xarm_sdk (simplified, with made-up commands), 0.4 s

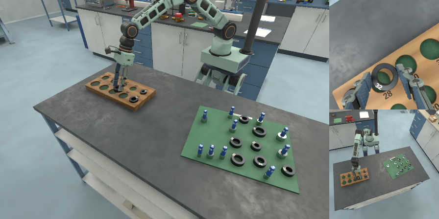R 726 -224 95, 38 -7 -92, -17 -98 0, 52. Base. Camera 1169 498 617, -57 -50 -65, -66 75 -1
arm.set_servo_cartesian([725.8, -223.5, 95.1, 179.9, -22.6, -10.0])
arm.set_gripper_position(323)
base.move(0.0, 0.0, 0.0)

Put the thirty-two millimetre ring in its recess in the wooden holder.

arm.set_servo_cartesian([739.7, -320.0, 99.1, 179.7, -23.4, -11.6])
arm.set_gripper_position(269)
